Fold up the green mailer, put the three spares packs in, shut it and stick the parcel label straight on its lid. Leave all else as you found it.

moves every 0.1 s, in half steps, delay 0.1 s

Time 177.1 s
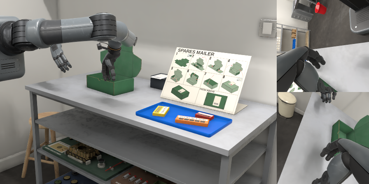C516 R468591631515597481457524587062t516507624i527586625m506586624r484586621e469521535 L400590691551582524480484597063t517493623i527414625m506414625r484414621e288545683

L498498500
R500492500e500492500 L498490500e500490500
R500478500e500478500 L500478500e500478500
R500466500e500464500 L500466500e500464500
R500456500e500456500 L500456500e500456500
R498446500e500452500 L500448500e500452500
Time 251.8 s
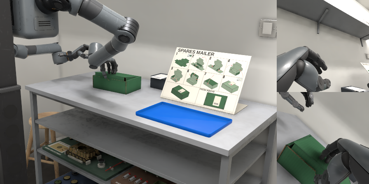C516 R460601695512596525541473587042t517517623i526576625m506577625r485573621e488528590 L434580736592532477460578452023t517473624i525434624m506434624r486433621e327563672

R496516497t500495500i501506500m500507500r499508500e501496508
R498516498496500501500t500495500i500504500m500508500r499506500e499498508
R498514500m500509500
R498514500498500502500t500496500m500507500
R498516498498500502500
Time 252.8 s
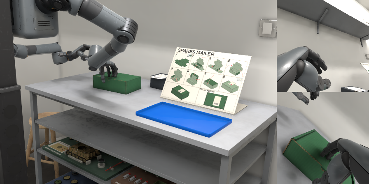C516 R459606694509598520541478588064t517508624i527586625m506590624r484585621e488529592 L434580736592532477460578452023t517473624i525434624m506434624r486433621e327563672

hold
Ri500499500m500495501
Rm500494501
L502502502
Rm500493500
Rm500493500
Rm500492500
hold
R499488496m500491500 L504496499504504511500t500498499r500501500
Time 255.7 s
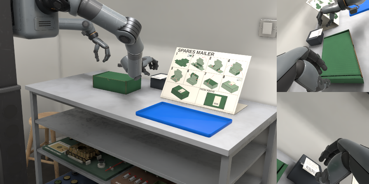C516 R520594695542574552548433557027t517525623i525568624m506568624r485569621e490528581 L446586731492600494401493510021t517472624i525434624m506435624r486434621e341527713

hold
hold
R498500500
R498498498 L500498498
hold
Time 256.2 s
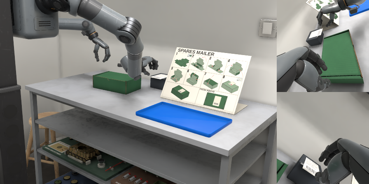C516 R520594694543574552548433557027t517525623i525568624m506568624r485569621e490528581 L446586731493600494401493510021t517472624i525434624m506435624r486434621e341527713

hold
hold
R506526511
R517548521
R522546528
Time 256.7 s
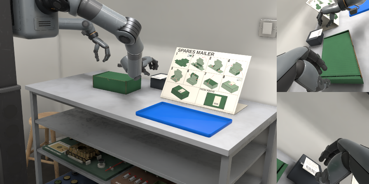C516 R520596695543574552548433557027t517525623i525568624m506568624r485569621e490529582 L446586730493600494401493510021t517472624i525434624m506435624r486434621e341527713

R526530530
R525516532
R523506532
R522500528
R519500521
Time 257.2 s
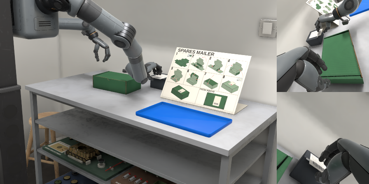C516 R527604703543574552548433557027t517525623i525568624m506568624r485569621e484534593 L446586731493600494401493510021t517472624i525434624m506435624r486434621e341527713

R512498514
hold
hold
Rt500503500i500498500m500498500r500498500
Rt500505500i500496500m500496500r500496500
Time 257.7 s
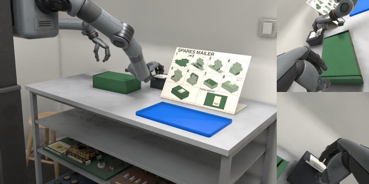C516 R530604706543574551548433557027t517525623i525568624m506568624r485569621e483534597 L446586731493600494401493510021t517472624i525434624m506435624r486434621e341527713

Rm500496500r500496500
Rt500504500i500496500m500495500r500496500
Rt500504500i500496500m500495500r500496500
Ri500496500r500496500
Rt500504500i500496500m500495500r500496500
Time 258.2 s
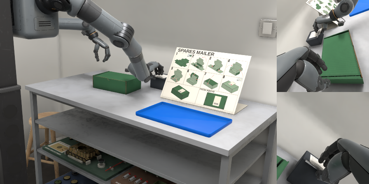C516 R530604706543574551548433557015t517531623i525563625m506563624r486564621e483534597 L446586731493600494401493510021t517472624i525434624m506435624r486434621e341527713

Rt500504500i500496500m500495500r500496500
Rt500504500i500495500m500495500r500495500
Rt500504500i500495500m500495500r500495500
Rt500504500i500495500m500495500r500495500
Rt500504500i500495500m500496500r500495500
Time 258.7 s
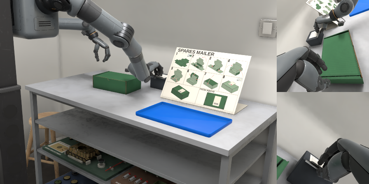C516 R530604706543574551548433557003t517536624i524557625m506555625r487557621e483534597 L446586731493600494401493510021t517472624i525434624m506435624r486434621e341527713

Rt500501500i500499500m500499500r501494500
R500500500t501506498i500497499m500498499
Rt501512495i500495497m500497497
Rt502516494i499493497m500495497r500497499
Rt502514495
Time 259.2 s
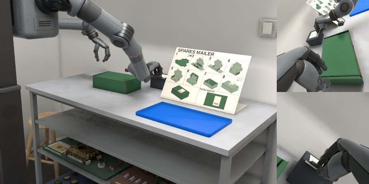C516 R530604706543574551548433557000t517538623i524553624m506554625r487552622e483534597 L446586731493600494401493510021t517472624i525434624m506435624r486434621e341527713

R498500500500500500500t502514495i499493497m500495498r500496498
hold
Rm500495498
hold
R498498498
R495488493
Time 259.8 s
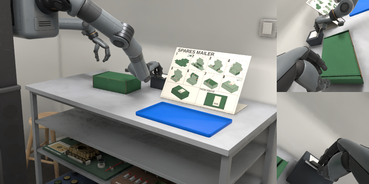C516 R530604706543574551547433557000t517539623i524553624m506553624r487552621e483534597 L446586731493600494401493510021t517472624i525434624m506435624r486434621e341527713

R490474486e520482475
R480464475505500497500
R475456466509500493500
R471454461509500491500
R470448461512500490500
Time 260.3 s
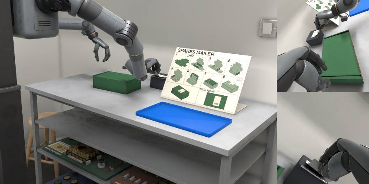C516 R526596702544572554546430555000t517541622i524553624m506553624r487548620e487531589 L446586731493600494401493510021t517472624i525434624m506435624r486434621e341527713

R466442460514500490500
R463436462514500488500e515478454
R451444474514498490500e509484469
R437460490511496492500e502496486
R422480510507496493500
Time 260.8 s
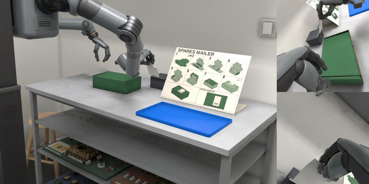C516 R516581692550561561539421547000t517541622i524553624m506553624r487548620e491526576 L446586730493600494401493510021t517472624i525434624m506435624r486434621e341527713

R413496525505494495500
R406500532505492497500
R408502531504494499500e483528532
R406502530504494499500t502511496i499492497m500495497r500501500e480526537
R409502529503492496500
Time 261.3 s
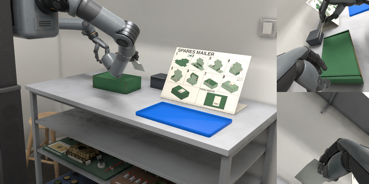C516 R492579698549555567533417544000t517541622i524553624m506553624r487548620e488532581 L446586731492600494401493510021t517472624i525434624m506435624r486434621e341528713

R419516526503492496500
R436526521
R464518513502498500500
R487506504
hold
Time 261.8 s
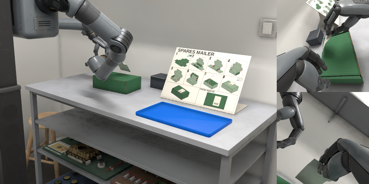C516 R473582705547553571529415544000t517541623i524553624m506553624r487549620e481540589 L446586731493600494401493510021t517472624i525434624m506435624r486434621e341527713

hold
hold
R500514500 L518512487500508500500
R498528498 L534522475500514500500
R495538491 L528516478500510500500
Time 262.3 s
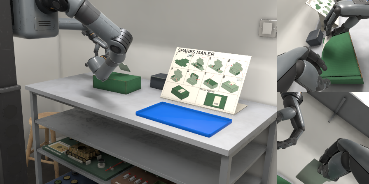C516 R473583705547553571529415544000t517541623i524553624m506553624r487549620e481540589 L447587730492600494401493512021t517472624i525434624m506435624r486434621e343528713

R496540487e491510505 L511504492
R490538484
R488536486
R490536486
R494530489
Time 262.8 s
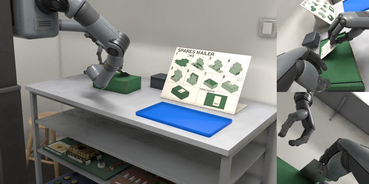C516 R472594701547553571529415544000t517541623i524553624m506553624r487549620e478544590 L451589727492600494402493516021t517472624i525434624m506435624r486434621e346529712

R493526491
R493524491
R495514493
hold
hold
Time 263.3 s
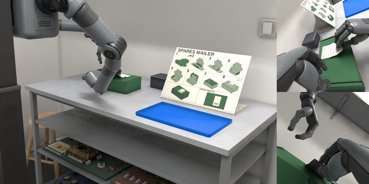C516 R470600699547553571529415544000t517541623i524553624m506553624r487549620e475546590 L451589727492600494402493516021t517472624i525434624m506435624r486434621e346529712

hold
R500500500500494500500 L523508481500504500500
R498500500500490500500 L548516465500508500500
R500500498500492500500 L559520456500510500500
L561520457500510500500
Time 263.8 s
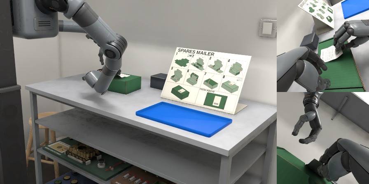C516 R469600699544553572528415545000t517541623i524553624m506553624r487549620e476545589 L455591723492599494402493519021t517472624i525434624m506435624r486434621e351530711

L564528453500516500500
L566534453502520498500
L552538463502514498500
L532540475
L514536488
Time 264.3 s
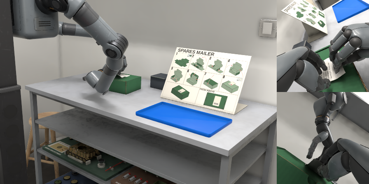C516 R470600699543553573527415545000t517541623i524553624m506553624r487549620e477545589 L472599712491600496406493532021t517472624i525434624m506435624r486434621e369532704

L503530496
L496522501
Li500496502m500498502
L493520503t500499500i500495502
hold
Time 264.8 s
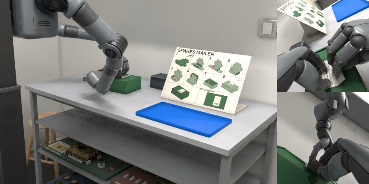C516 R470601699543553573527415546000t517539623i524552624m506552624r487551620e476545589 L475603710493600496406494533019t517473624i525438623m506436623r486435621e373534701

R502502502500500500500 Li501493502m500496503
Rt501513495i500494498m500496498
R502500500 L493520503i501492502m500496503
Li501491502m500495503
R502502502
